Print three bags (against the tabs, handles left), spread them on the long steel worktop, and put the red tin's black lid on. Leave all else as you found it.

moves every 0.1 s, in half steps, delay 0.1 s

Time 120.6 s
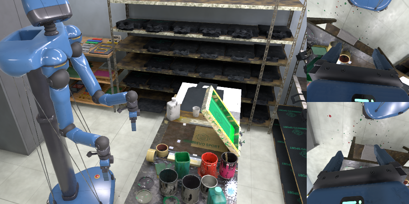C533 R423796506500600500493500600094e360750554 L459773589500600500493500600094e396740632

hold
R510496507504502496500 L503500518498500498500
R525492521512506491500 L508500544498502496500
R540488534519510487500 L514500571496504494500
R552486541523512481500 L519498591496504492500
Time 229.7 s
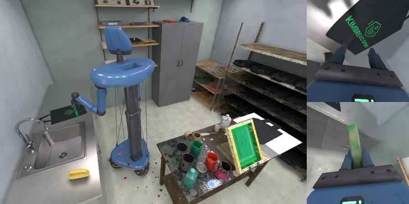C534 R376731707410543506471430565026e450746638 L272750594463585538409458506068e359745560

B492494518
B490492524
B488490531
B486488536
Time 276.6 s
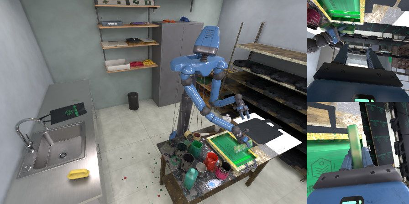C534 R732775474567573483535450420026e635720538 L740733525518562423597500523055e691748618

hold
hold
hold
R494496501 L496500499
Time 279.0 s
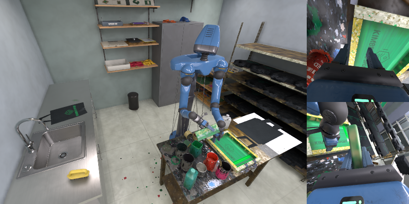C534 R639734483581545463506430429026e587746575 L668794501502600498592499539055e679735582

R469484504 L497564500
R492494501 L502550501
R500498500 L502528501
L502508501
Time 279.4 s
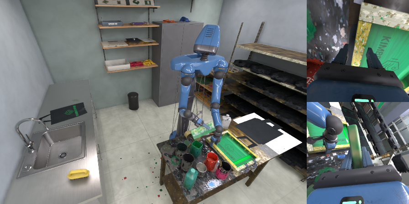C534 R631730484582543462504429430026e586746575 L665808501500600500592500539055e678733578

L500500500
L500500500500500500460
L500498500500500500460
L502498501500500500460
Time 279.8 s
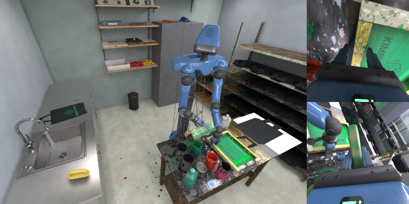C534 R631730484582542462504429429026e587746575 L665809501500600500592500539055e678733578

hold
hold
hold
hold
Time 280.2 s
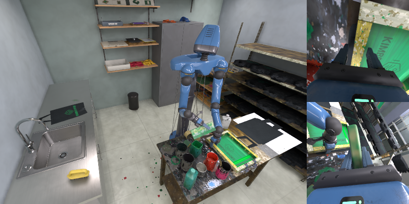C534 R631730484582542462504429429026e586746575 L666809501500600500592500539055e678733578

L499500502500500500460
L500500500500500500462
hold
hold
hold
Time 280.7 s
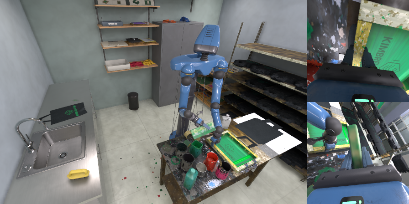C534 R631730484582542462504429430026e587746575 L666809501500600500592500539028e678733578

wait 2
L501472496498500499500
L502440491494500498500
L505414484491500495500
L507402478487500495500
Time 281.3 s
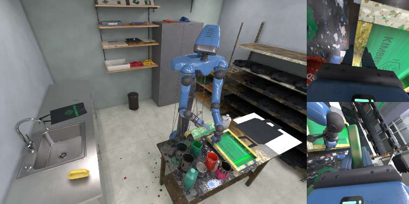C534 R631731484582543462504429429026e586746575 L666801500500600500592500540028e679734579

L511398470485500493500
L513400467485500493500
L515404461485500493500
L517406455485500493500
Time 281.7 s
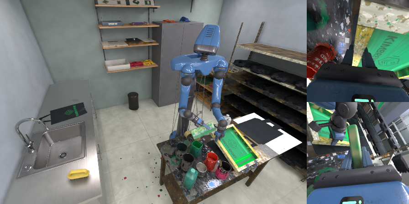C534 R631730484582542462504429429026e586746575 L669781494502600495592500540028e679732577

L519408449487500495500
L523410444487500495500
L525418438
L526422434
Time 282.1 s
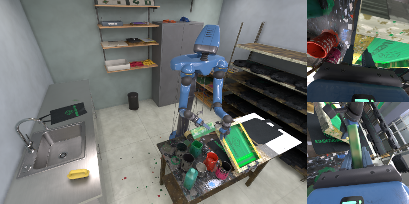C534 R631730484582542462504429430026e586746575 L673763484504599491592500540028e679726568

L529424427
L530434429
L527444433
L522458446492500497527
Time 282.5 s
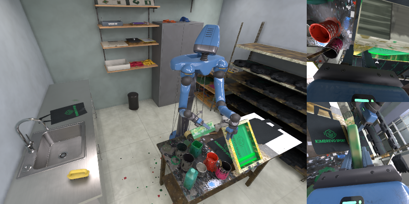C534 R631730485582542462504429430026e586746575 L679748471504599490592500539028e681713555

L513476467
hold
L502496494492500497500
L500502500
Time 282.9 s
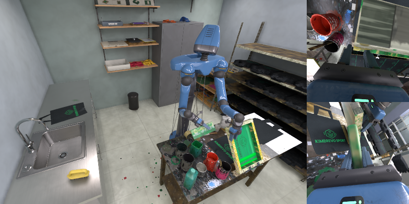C534 R631730484582543462504429429026e587746575 L681744465505599488592500540045e682706549

hold
hold
hold
L501472498490498497500
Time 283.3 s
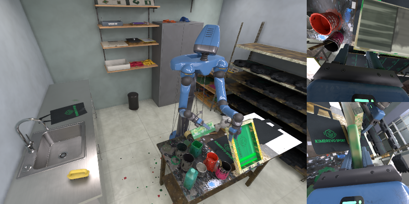C534 R631730484582542462504429429026e586746575 L681744465506599487592500540055e682707550

L502442494481496492500
L502420494473496489500
L505408497469496488500
L520408503467492490500
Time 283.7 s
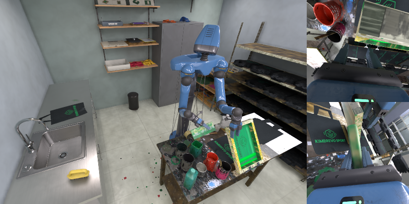C534 R631730484582542462504429429026e586746575 L681731464512595471591501542055e681710552

L539420512471488492500
L566450526480486500500
L588482541488484506500
L597498545491484505500
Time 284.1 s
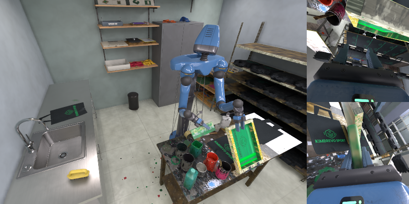C534 R630730484582542462504429429026e586746575 L692716468518587455587507549055e683714556

L595500547492484507500
L594498548493482509500
L593498547491482508500
L593500547492484507500
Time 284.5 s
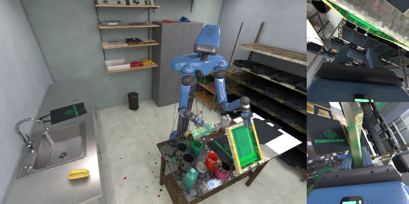C534 R631730484582542462504429429026e587746575 L714716478519585451579516559055e693721562

L594498546492484507500
L595498547492482507500
L595500547494482508500
L594500546493484509500
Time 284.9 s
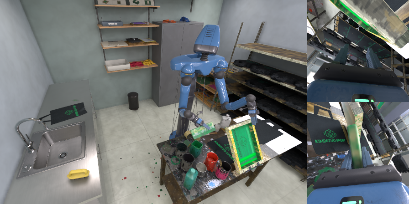C534 R631730484582542462504429429026e586746575 L735716489521583449569524568055e704725569

L594498546491484508500
L594498548492484507500
L594498548492482507500
L593502547491482508500
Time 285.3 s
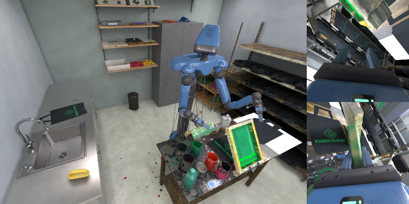C534 R631730484582542462504429429026e586746575 L756716499522581446559533574055e714727576

L593510547493482509539
L587526548497476510500
L577546548503472512500
L556566539507470513500
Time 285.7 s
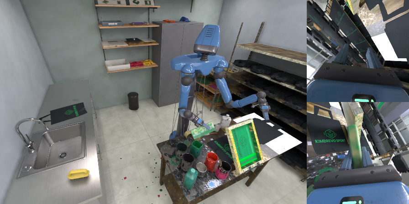C534 R631730484582542462504429430026e586746575 L776720509524581447543540581055e723727583

L535580530512470514500
L516590525515470514500
L504594521517470514500
L496596518517472514500
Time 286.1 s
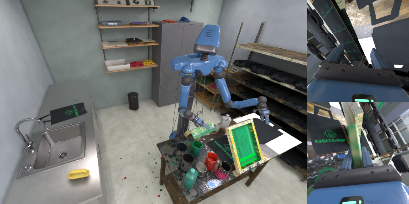C534 R631730484582542462504429429026e586746575 L783739516525589461518535592088e722730587

L495598516516472515500
L496598518518472516500
L496596518519472515500
L495596516517472514500
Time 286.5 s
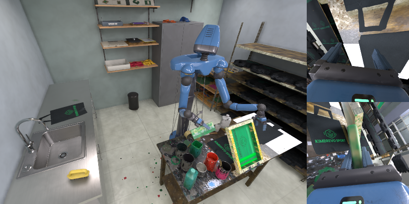C534 R631730484582542462504429430026e586746575 L782761520521596479494523597094e720732588

L495596516516472515500
L495594516516472515500
L496590515516474515500
L496574512514478511500
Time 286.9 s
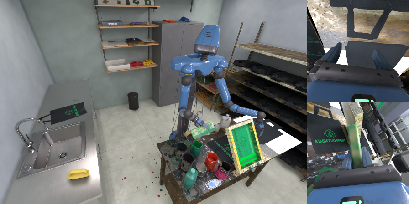C534 R631730484582542462504429429026e586746575 L781783523512599496471508595094e721730586

L497554510509484507500
L496530505505492504500
hold
L499498502
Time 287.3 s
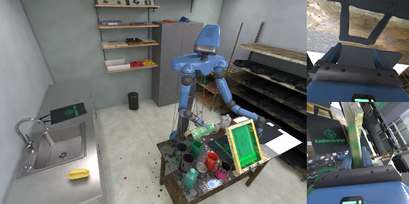C534 R631730484582543462504429429026e587746575 L781793524507600503461500592094e724727583

hold
hold
hold
L500528503499500502500
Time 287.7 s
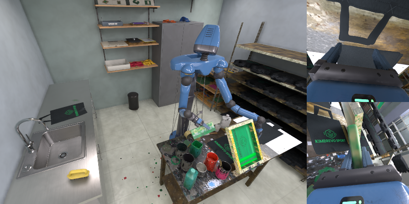C534 R631730484582542462504429429026e586746575 L780793525507600503461500592094e723727583

L499558507
L499576512
L498580509499502502500
L498562506
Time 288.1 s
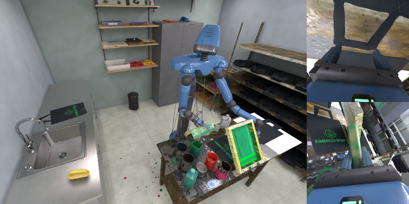C534 R631730484582542462504429429026e586746575 L780806526506600503461500592094e725726582

L500538503500500500500
L500518500
hold
L499504502500500500490
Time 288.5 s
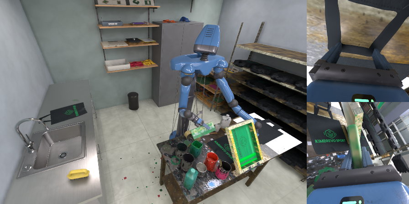C534 R631730484582542462504429430026e587746575 L780813527506600503462500592094e728722579

L500504503500500500490
L499504502500500500490
hold
L499504502500500500490
L500504503500500500490
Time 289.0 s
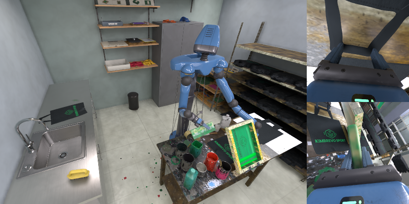C534 R631730484582542462504429430026e586746575 L780813527506600503462500592084e728722579

L500504503500500500490
L499504502500500500490
hold
L502504501500500500490
L502504501500500500490
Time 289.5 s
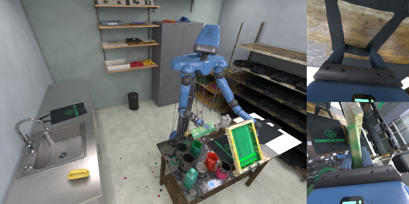C534 R631730484582542462504429430026e586746575 L780813527506600503462500592074e728722579

L499504502500500500490
L499504502500500500490
L500504500500500500490
L500504500498500499490
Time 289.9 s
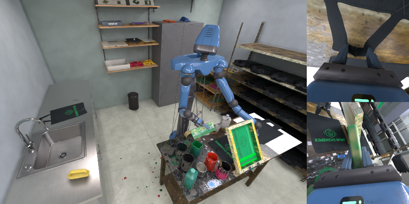C534 R631730484582542462504429430026e586746575 L780813527505600503462500592054e728722579

L500504500498500499490
L499504502500500500490
L500504500500500500490
L500504500500500500490
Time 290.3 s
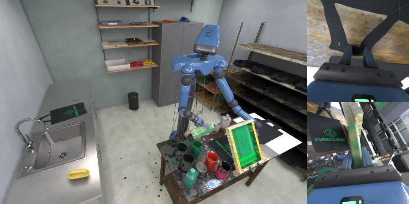C534 R631730484582542462504429430026e587746575 L780813527506600503462500593034e728723579

L500504500498500499490
L500504500498500499490
L502504501500500500492
L500504503500500500492
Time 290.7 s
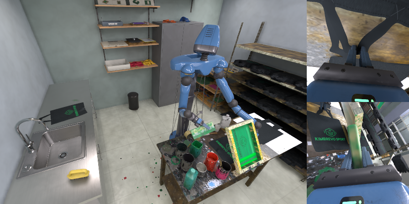C534 R631730484582542462504429430026e586746575 L780813527506600502462500593015e727723580

L499504502500498500495
hold
hold
hold
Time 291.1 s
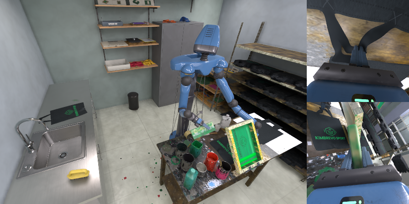C534 R631730484582542462504429430026e586746575 L780813527506600502461500592002e728723579

hold
L506476505504500495500
L514444511505500491500
L520416513505500487500
L522400517507498485500
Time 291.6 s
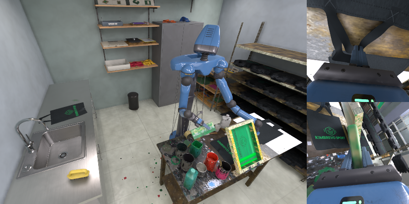C534 R631730484582543462504429429026e586746575 L782805528510599504461500592002e725726582

L522392517508498483500
L522394517509500482500
L522394517509502479500
R502498501500500500500 L522394517510502477500
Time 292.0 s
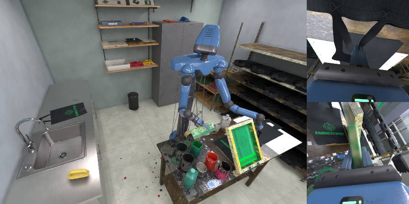C534 R631730484582542462504429430026e586746575 L787782531524597509461501592002e721730586

R511494511502498491500 L520392516511504476500
R522488524505496484500 L519388518510506475500
R528484532509496479500 L520390520511506473500
R531482535508496476500 L519390518512504471500
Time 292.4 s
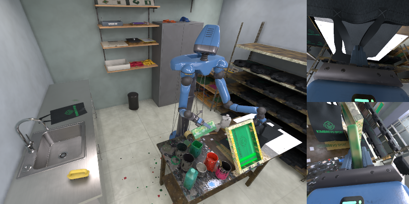C534 R634729487586536465499431427026e587746577 L792758535542590515465501594002e719731585

R531482535508496476500 L519388515511506473500
R530482533508494476500 L520390516511506473500
R530482533506494477500 L519392515509508472500
R531482532507496475500 L519390512507510472500
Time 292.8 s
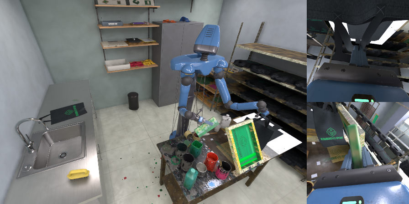C534 R641725495593522470490437423026e587746584 L796734539560577519469500595002e719729583

R530482533508496476500 L519390512505510474500
R531482535508494476500 L519390512507510472500
R530482533508494476500 L519390512507512472500
R530482533508494476500 L517390511505512474500
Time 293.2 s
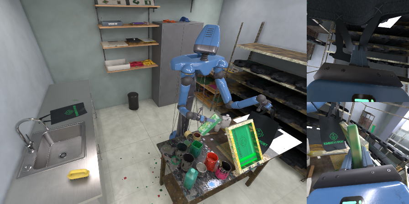C534 R648721502597505474481445418026e586746591 L800710541577562516478501597002e720727579

R530480533508494476500 L514388511505512474500
R528482532508496476500 L509388512505514474500
R528482532507496478500 L502390514503514474500
R527482534507494478500 L494392518501514476500
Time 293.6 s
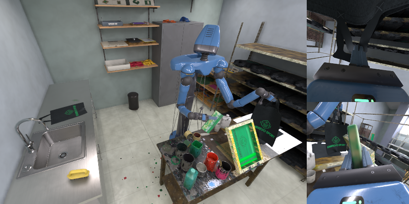C534 R655717509597489478475455414026e584745598 L803685543589545510488501599002e722723576

R524484531507496478500 L485394519503516477500
R519486525506496482500 L477394520501516476500
R510492513503498490500 L469398524499518479500
L463400524499518482500
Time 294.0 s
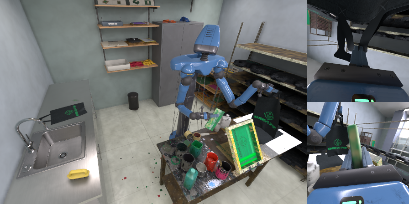C534 R660714515595476480472464411026e581744602 L799661548596529499501501600002e725719572

L459402524499518482500
R500498500 L457404525498518480500
L457402525498518480500
L459406524499518482500
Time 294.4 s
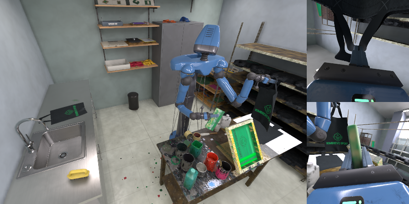C534 R660714515595475480472464411026e581744602 L789639553598515485515501599002e728712567

L466422521500514484500
L475442516499510489500
L488468509499506494500
hold
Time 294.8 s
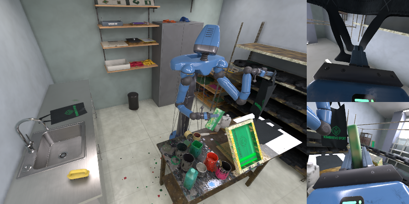C534 R660714515595475480472464411026e581744602 L783624557597504475525500597002e733701561

L500500500
hold
hold
hold
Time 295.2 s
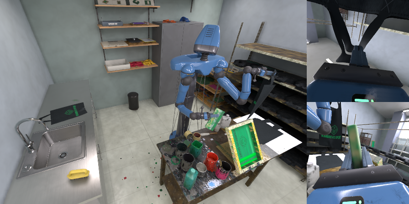C534 R660714515595475480472464411026e581744602 L783624557597504475525500597002e734700561

hold
hold
hold
hold
